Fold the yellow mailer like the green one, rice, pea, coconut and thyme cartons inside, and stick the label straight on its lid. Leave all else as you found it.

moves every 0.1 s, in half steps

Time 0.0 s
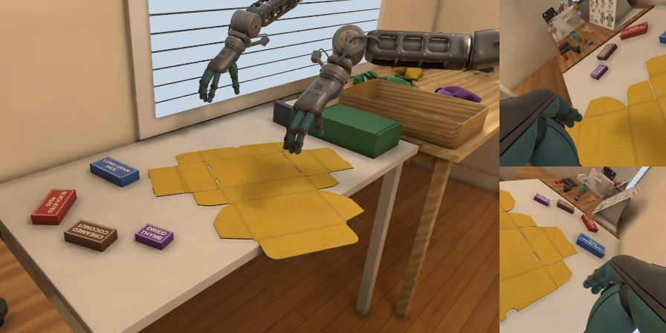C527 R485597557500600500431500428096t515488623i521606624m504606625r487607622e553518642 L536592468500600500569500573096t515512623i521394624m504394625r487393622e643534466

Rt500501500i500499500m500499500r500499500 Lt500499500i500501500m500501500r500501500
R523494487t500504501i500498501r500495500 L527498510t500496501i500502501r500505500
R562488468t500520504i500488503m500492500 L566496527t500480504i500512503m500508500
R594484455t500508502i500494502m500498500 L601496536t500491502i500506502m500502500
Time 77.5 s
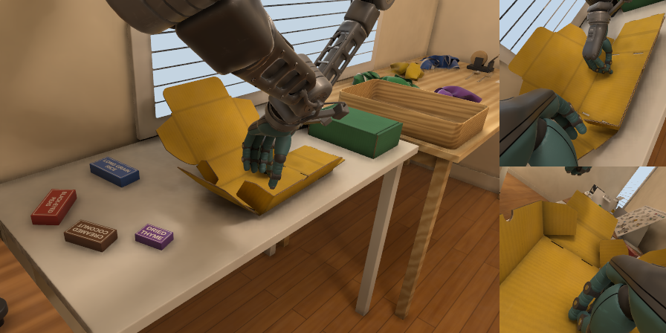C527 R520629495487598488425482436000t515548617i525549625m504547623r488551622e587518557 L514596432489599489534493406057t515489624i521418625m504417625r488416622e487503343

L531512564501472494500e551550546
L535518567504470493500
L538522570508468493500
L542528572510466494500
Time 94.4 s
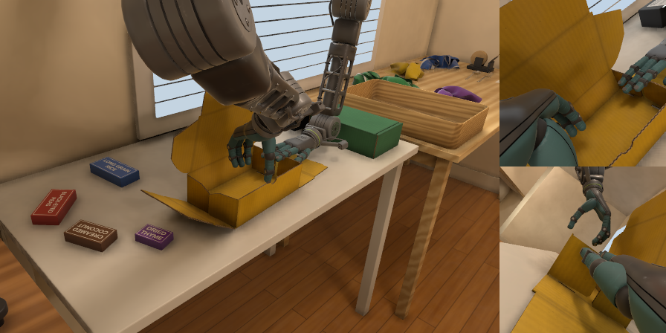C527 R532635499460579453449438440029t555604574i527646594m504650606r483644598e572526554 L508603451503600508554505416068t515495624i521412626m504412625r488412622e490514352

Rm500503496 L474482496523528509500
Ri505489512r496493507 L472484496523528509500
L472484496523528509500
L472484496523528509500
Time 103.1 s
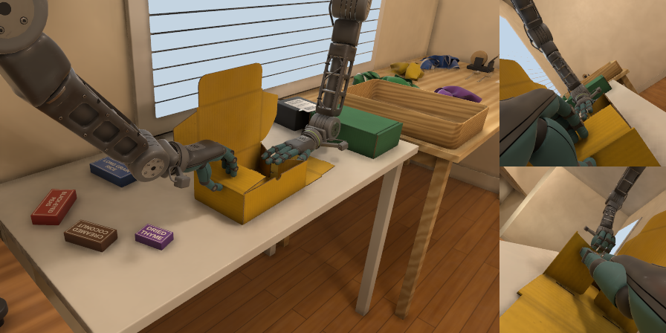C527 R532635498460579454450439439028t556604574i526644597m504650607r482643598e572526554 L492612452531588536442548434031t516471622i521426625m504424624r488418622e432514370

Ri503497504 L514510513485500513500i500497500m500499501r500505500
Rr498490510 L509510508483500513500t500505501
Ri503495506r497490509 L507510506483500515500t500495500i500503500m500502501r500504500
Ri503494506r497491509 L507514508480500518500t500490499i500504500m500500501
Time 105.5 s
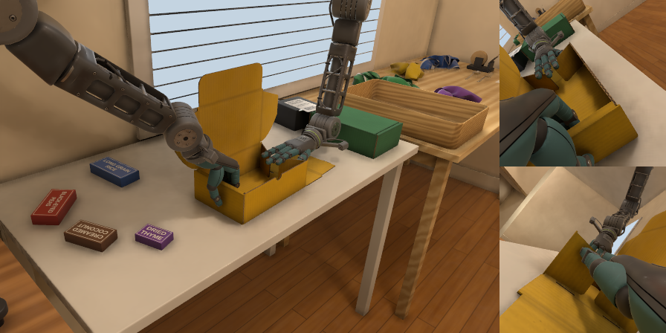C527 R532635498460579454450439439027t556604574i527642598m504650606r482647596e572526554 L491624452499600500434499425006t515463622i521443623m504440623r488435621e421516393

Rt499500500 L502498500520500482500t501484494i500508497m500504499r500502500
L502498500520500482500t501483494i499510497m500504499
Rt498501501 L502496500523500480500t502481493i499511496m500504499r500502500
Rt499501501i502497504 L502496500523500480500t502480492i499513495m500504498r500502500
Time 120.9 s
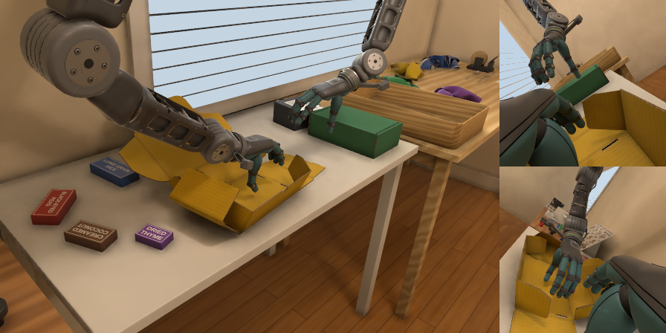C527 R548599507467593482418463456096t516488623i521606624m504606625r487607622e606487567 L517618478527591532441542431087t516508620i521407625m504407625r488406621e443531390

L513434495499488496500t499486504i500508500m500508500r500509500
L521464490498478491500t500487504i500503500m500502500r500506500
L519488488498470491500t500496502m500501500r500501500
L516498485495466493500t500496500i500505500m500505500r500505500
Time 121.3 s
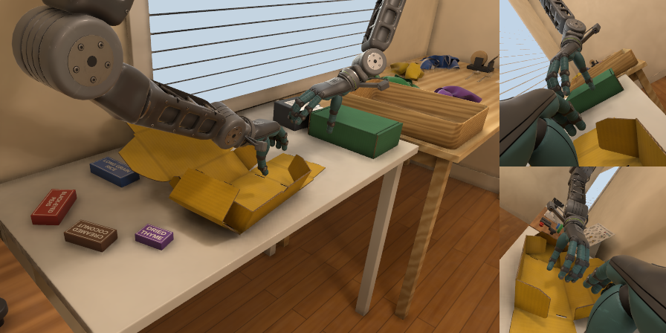C527 R548599507467593482418463456096t515488623i521606624m504607625r487607622e606487567 L520609477526590534454543422072t515497625i521411626m504410625r488411622e451530378

L511498488495466493500i500505500m500505500r500505500
L506498491493466492500m500505500
R495504497500498500500t500513501i500487501m500491500r500491500 L504498493493466492500t500495500i500502500m500503500
R476512487503494497500t500516501i500483501m500487500r500487500 L502498492495466493500t500491500i500505500
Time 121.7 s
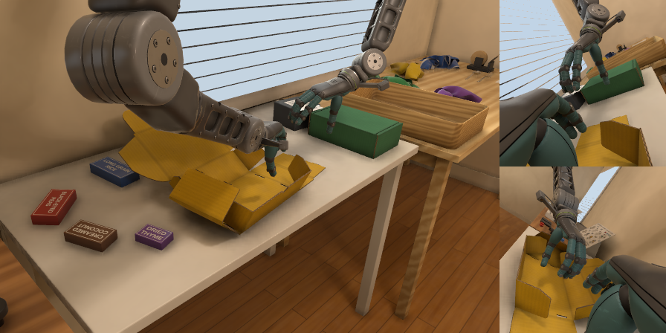C527 R548599506467593482419463456096t516491624i521602625m504604625r487605622e606487567 L521609474522591536477540411062t515493624i521416626m504416625r488416622e472527366

R460520477503492495500t499514500i500486500m500487500r500489500 L502498490495466495500t500498500i500501500
R453524471503492495500t499506500m500487500r500489500 L500498490493466494500t500499500
R456524474503492495500t500505500i500496500m500495500r500491500 L500496492493464494500
R456522476505492495500m500495500r500496500 L499496494493464496500
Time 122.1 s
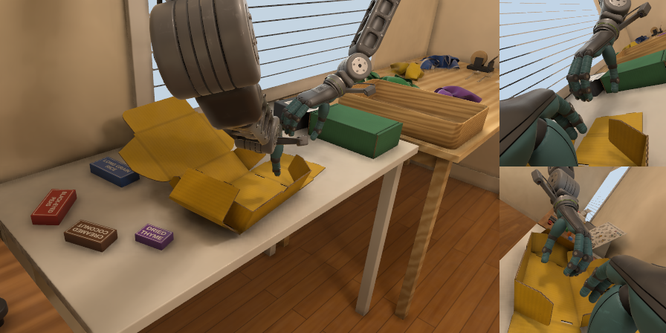C527 R539604501472594483420467450068t515505624i521588625m504588625r487589622e603494565 L521608472518591536503537407057t515489624i521417626m504417625r488416622e496521360

R456522478505492495500t500506500i500495500m499500500r500497500 L500498492493466496500
R458522477503490495500t500501500i500499500m500499500r500499500 L496498491493466496500
R456522476503490495500m500498500r500498500 L494498490493466496500
R456522476503492495500t500499500m500498500 L498496489492466498500e608442540
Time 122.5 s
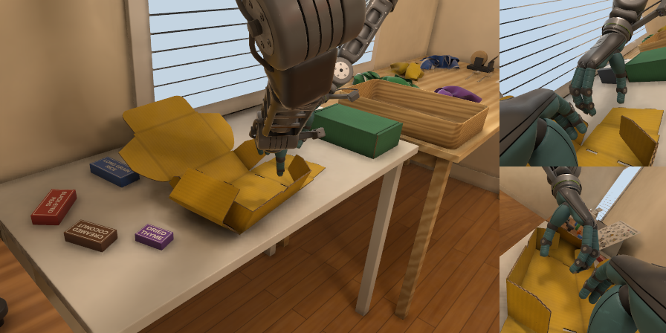C527 R530609496477596484422472444062t515508624i521585625m504587625r487587622e600503562 L520608469512593535527530409057t515489624i521417625m504417625r488416622e518511363

R456522474503492495500 L499496487492468498500e600442546
R462520477505492495500 L499498487492472498500e580450546
R466518478503494495500 L494500490492476498500e552466534
R470516479503496497500 L496498491492478500500e529478519
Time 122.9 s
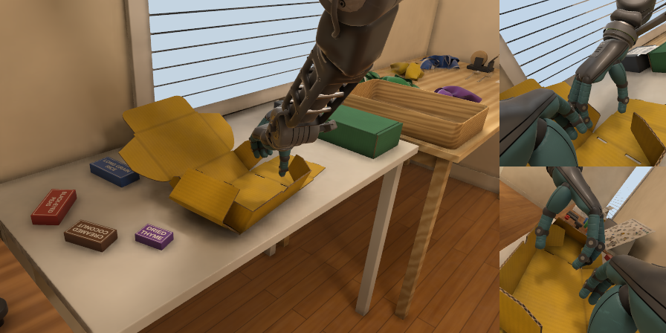C527 R522613491481597485424476439062t515508624i521585625m504585625r487586622e598511556 L520608466507595531546525415057t515489624i521417625m504417625r488416622e535501371

R473514484502496498500 L495496493494480501500e510490502
R479512483502496498500 L498498491494484501500e499496494
R480512488e500522473 L500500492494488499500e494500490
R481512484500498498500e498522471 L500500492496488499500e492502490
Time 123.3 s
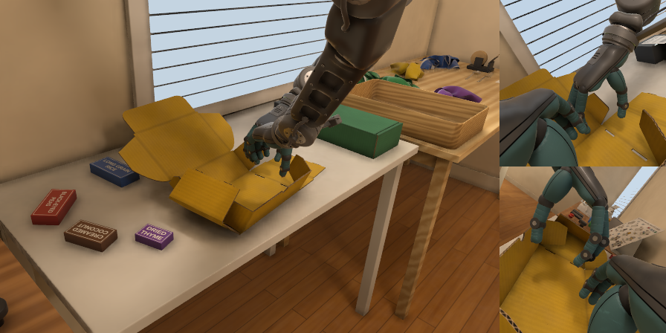C527 R517616488483598486426478437062t515508624i521585625m504585625r487586622e597516551 L519607464503596527556521420057t515489624i521417625m504417625r488416622e536499371

R479512483501496496500e493522474 L500500492494488501500e490504490
R465518474503494497500e483534464 L499500485490482500500e490502490
R453528461505494495500e472548451 L499500477484474499500e494498490
R459534462503494497500e466544458 L501500467480470498500e496496491
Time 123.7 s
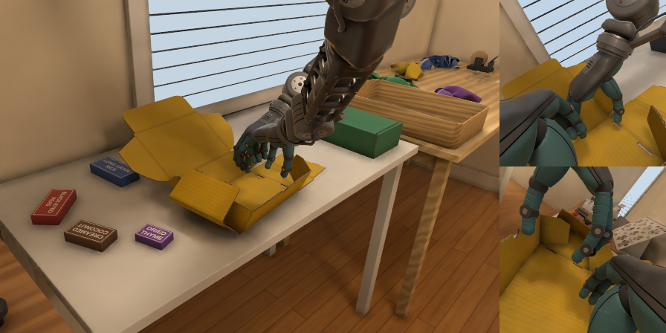C527 R510620482486598488428482433062t515508624i521585625m504585625r487586622e594523543 L519607461500598522566516427057t515489624i521417625m504417625r488416622e534500369

R476536478e468530479 L503498466478472497500e496496491
R493538494e470518496 L508496465476474499500e495498493
R498538500e471512504 L508498461472478498500e497498493
R498526500e478508506 L506498471480486498500e499498496
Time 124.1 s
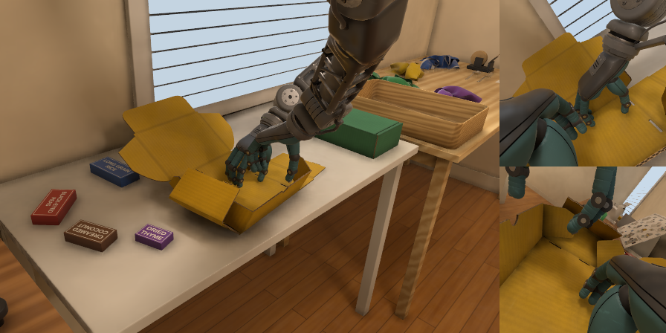C527 R507627479487598488429482432064t516506624i521585625m504585625r487586622e588528541 L520606453499600504579503439057t515489624i521417625m504417625r488416622e533499367

Re487504505
Rt497501501
Rt496499501 L500500500
R504516493t495499501 L500500498
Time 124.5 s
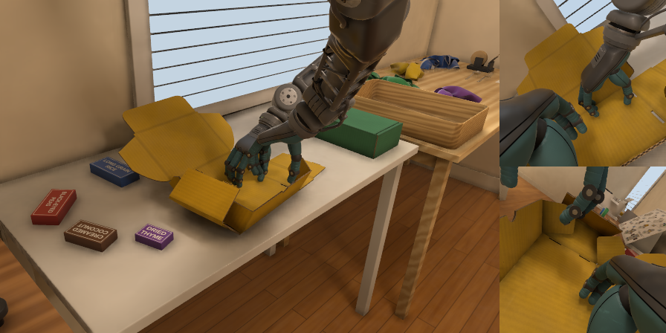C527 R507628481490599490428485433060t518510624i521585625m504585625r487586622e589528538 L521606451499600501581501441057t515489624i521417625m504417625r488416622e533499367

R502516490497498505500t494497501 L498498491505500505500e479512483
L498500483510500512500t500497500i500503500m500503500r500503500e455526470
Rt493495501 L494508478503502507500t500495500m500502500e455526474
Rt493495501 L492520480493502492500t500498500i500502500m500502500e468518485
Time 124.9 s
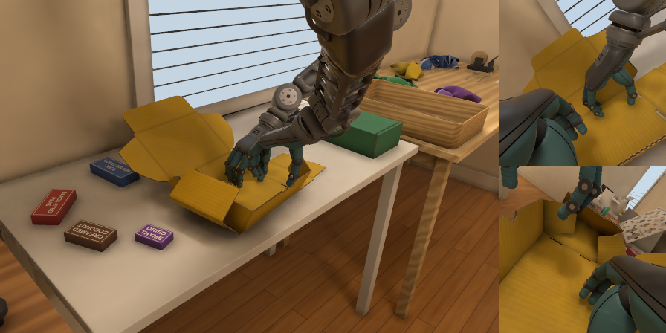C527 R507628480490599490428486432060t517511624i521585625m504585625r487586622e590529537 L520607449495600504580507441053t515487624i521419626m504419625r488418622e526503363

Rt493495501 L492540488492500488500e466534499
Rt492494500 L497560495t500497500i500504500m500504500r500503500e453554508
Rt492493500 L489560506498500500500t500496500i500505500m500505500r500505500e451560516
L479548514t500492500i500508500m500508500r500508500e457552519
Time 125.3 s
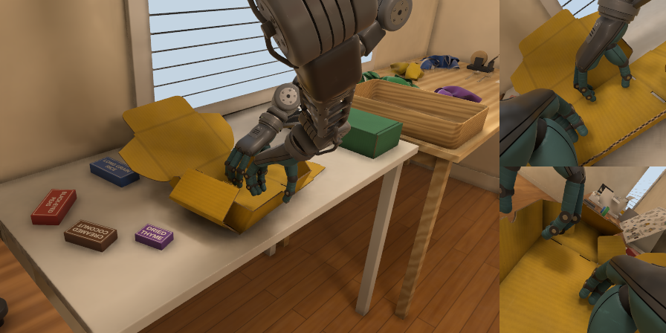C527 R507628480490599490427486433060t517511624i521585625m504585625r487586622e590529537 L519618448499600501580501441047t515484624i521423626m504422625r488421622e518512364

Rt491493500 L474538517t500498500i500502500m500501500r500507500e469538520
Rt491492500 L478536516t500489498i500507499m500503499r500506500e481528520
L492536507t500501500i500508500m500508500r500507500e482526519
Rt491492499 L505534497i500512500m500512500r500512500e477526513
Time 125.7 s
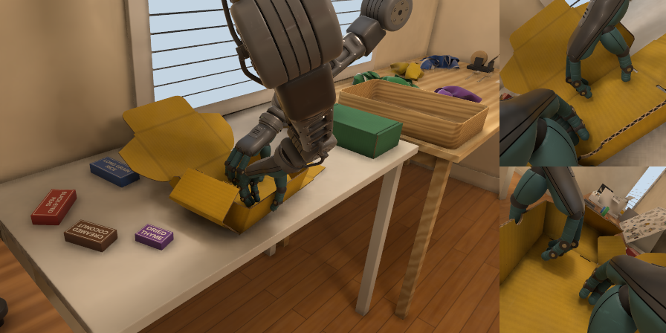C527 R507628480491599490427486433060t516510625i521585625m504585625r487586622e590529537 L515626451499600501581501441032t515477624i521431625m504428625r488430622e512519368

Rt490491499 L508522491i500510500m500512500r500505500e480516508
Lt500488499i500504499m500501499r500503500
Rt490491499 L500502500t502472493i499509496m500502498r500502500
Rt490491499 Lt503465489i499513494m501505497r500503500
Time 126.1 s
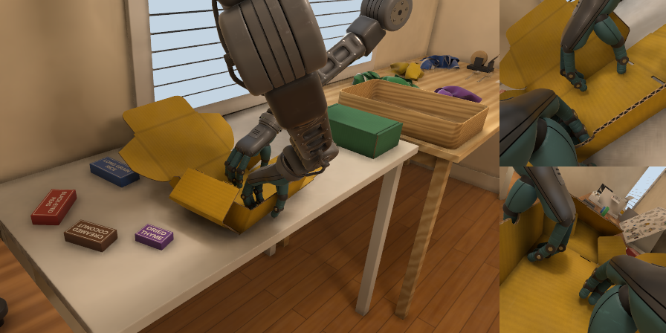C527 R507628480490599490427486433061t516510624i521585625m504585625r487586622e590529537 L516629449500600501581501441015t516469623i521441624m504437624r488437622e510522369

Rt490490499 L498500502t503476491
Lt502480491i500509496m500505498
Lt502482491
Lt502479490i499514495m500505499r500505500
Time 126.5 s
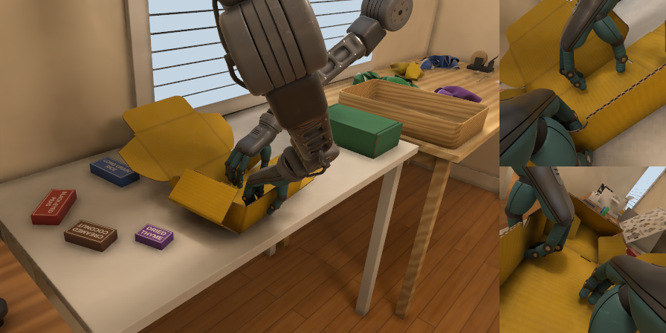C527 R507628480490599490427486433061t515509624i521585625m504585625r487586622e590529537 L517629449500600500581500441000t516459620i521446622m504443622r488439622e510522369

Lt502479490
Lt503478490i500516494m500505499r500505500
Rt492489499 Lt503476489i501517493m500505499r500504500
Lt503475488m500505499
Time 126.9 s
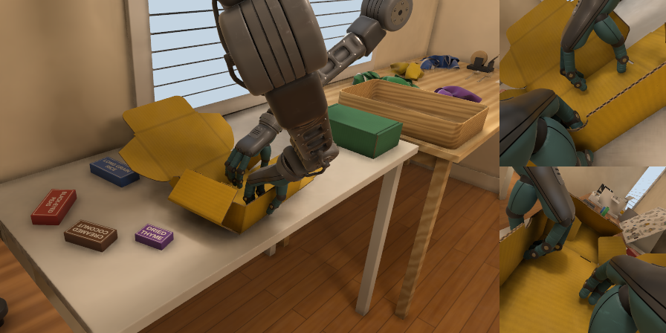C527 R507628480490599490427486433061t515509624i521585625m504585625r487586622e590529537 L516629449500600500581501441000t517459621i522447623m504446622r488445622e510521369

R500514498t492487499i500503500m500503500r500503500 Lt502474487i497517492m500506498r500506498
R500480498t492483499i500505500m500505500r500505500 Lt504473487i501518492
R504436501
R510398512t500495499
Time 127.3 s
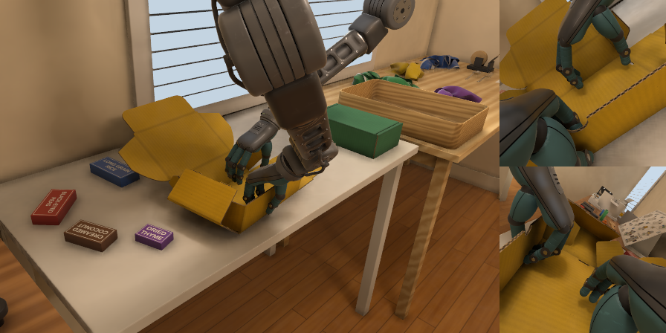C527 R508622480489599489428484432080t508494623i521590625m504590625r487590622e593527538 L516628450500600501580501441000t516459622i521447624m504446623r487446622e510522369

R526398532t506506501
R557434531507498504500t507509501 L500504500495500495500
R586476517518496504500 L498506502492500490500
R605502506520494504500 L498506500488500487500
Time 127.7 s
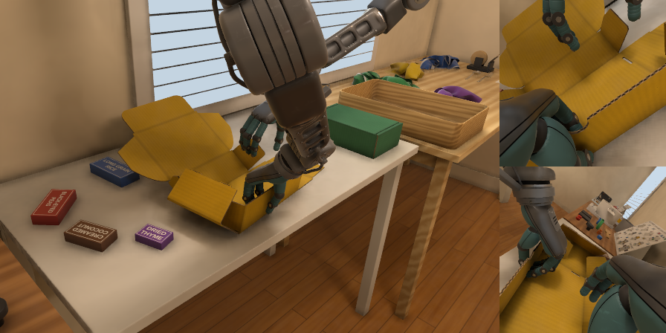C527 R518608485487599494430486430073t514502624i521590625m504590625r487591622e606515542 L516628450503600498580497440000t516459622i521447624m504446623r487447622e510521369

R607508509515494505500 L498508502489500485500
R604506510507492506500 L498510502489500485500
R605506508497490505500 L500510500489500485500t503472485i499518491
R596508511490490506500 L500512500488498487500
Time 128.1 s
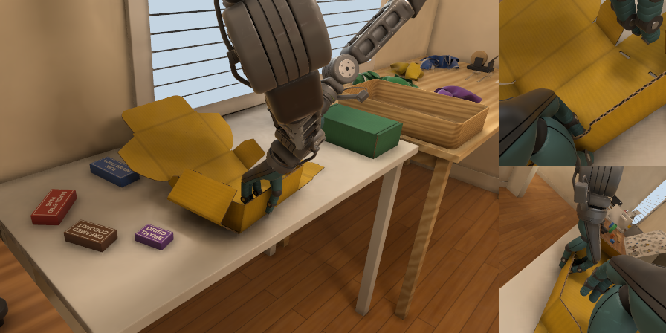C527 R540609486483598498434487426072t515503624i521590625m504590625r487591622e614502547 L516629450513599491579484441000t516460622i520447624m504446623r487447622e511521369

R590508511485490503500 L500514498488498487500e492512507
R588508511481490502500e456474570 L500514498488500487500e484516507
R585508514475488501500e462480553 L501516496488500487500i500516493m501506498r501505498e480516508
R580504507473488500500 L503516495490500488500e482514508
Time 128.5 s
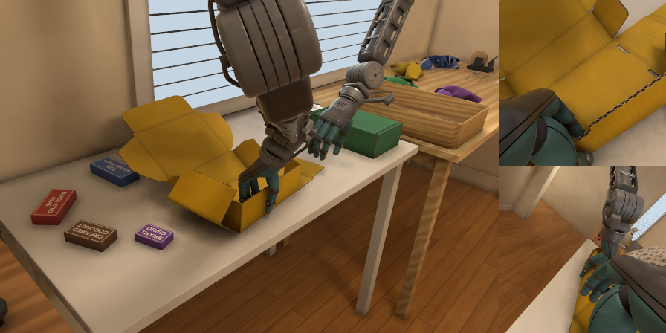C527 R559610488481597483441475423072t515503624i521590625m504590625r487591622e606496561 L515629450521597485578474443000t516460622i520448624m504447623r487447622e508523370

R546502504484492501500 L503516495
R518500500494498499500
hold
hold
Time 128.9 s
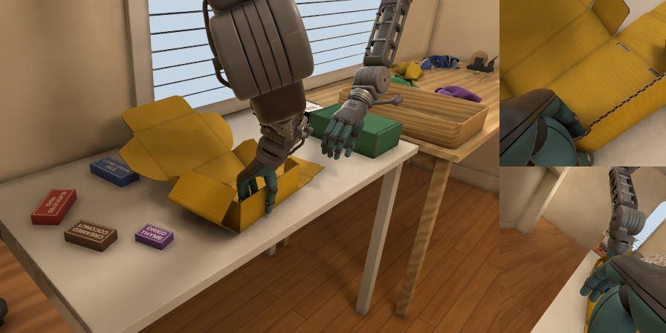C527 R565610489481595476443469424072t515503624i521590625m504590625r487591622e605496563 L515629451524596483577471443000t516461622i521448624m504447623r487448621e507524370

hold
hold
R502500500
R504500501
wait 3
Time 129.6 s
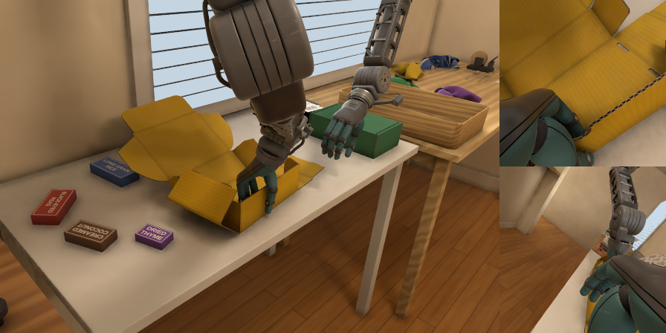C527 R565610489481595476443469424072t515503624i521590625m504590625r487591622e605496563 L515629451524596483577471443000t516461622i521448624m504447623r487448621e507524370

R476514526508500493500
R453532549515500489500
R438544550515500489500
R446546531513500488500
